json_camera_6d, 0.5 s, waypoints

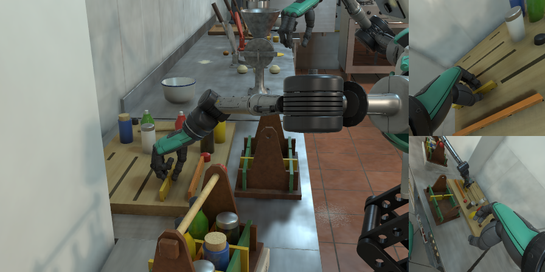R 264 -267 1310, -3 94 33, -88 13 -45, 40, tips 15 19 124, 24 74 125, 6 75 125, -10 40 67, -21 39 60. L -85 96 1132, -5 93 38, 99 10 -11, 6, tips 15 -36 125, 24 -57 126, 6 -56 126, -10 -40 66, -21 -39 60. Base. Camera 549, -3 -93 -36
{"right": {"position": [0.264, -0.267, 1.310], "rotation": [0.469, 0.310, -0.827, -0.883, 0.129, -0.452], "gripper": 0.040, "thumb": [0.015, 0.019, 0.124], "index": [0.024, 0.074, 0.125], "middle": [0.006, 0.075, 0.125], "ring": [-0.010, 0.040, 0.067], "little": [-0.021, 0.039, 0.060]}, "left": {"position": [-0.085, 0.096, 1.132], "rotation": [0.141, -0.366, 0.920, 0.989, 0.096, -0.113], "gripper": 0.006, "thumb": [0.015, -0.036, 0.125], "index": [0.024, -0.057, 0.126], "middle": [0.006, -0.056, 0.126], "ring": [-0.010, -0.040, 0.066], "little": [-0.021, -0.039, 0.060]}, "base": [0.000, 0.000, 0.000]}

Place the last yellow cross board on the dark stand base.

{"right": {"position": [0.264, -0.267, 1.310], "rotation": [0.469, 0.310, -0.827, -0.883, 0.130, -0.452], "gripper": 0.040, "thumb": [0.015, 0.019, 0.124], "index": [0.024, 0.074, 0.125], "middle": [0.006, 0.075, 0.125], "ring": [-0.010, 0.041, 0.066], "little": [-0.021, 0.039, 0.060]}, "left": {"position": [-0.086, 0.085, 1.127], "rotation": [0.140, -0.368, 0.919, 0.989, 0.097, -0.112], "gripper": 0.000, "thumb": [0.017, -0.056, 0.118], "index": [0.022, -0.048, 0.122], "middle": [0.005, -0.047, 0.121], "ring": [-0.010, -0.040, 0.063], "little": [-0.020, -0.039, 0.057]}, "base": [0.000, 0.000, 0.001]}
